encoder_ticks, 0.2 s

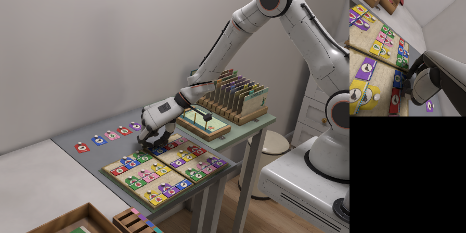R joints -2 46 107 -81 -40 34, 645 150 17, 23 0 -97, 28 96 7, 0, tips 25 53 155, 26 81 157, 9 64 89, -14 61 79, -31 59 72. Torso joints 583. Base. Camera -253 1001 825, 60 -64 -48, -69 -72 9
2029,2569,3260,1130,1592,2439,0,25,53,155,26,81,157,9,64,89,-14,61,79,-31,59,72,583,0,0,2048

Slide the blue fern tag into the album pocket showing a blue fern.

2029,2568,3261,1129,1592,2441,0,24,55,154,26,79,156,9,64,89,-14,62,79,-31,59,72,583,0,0,2048
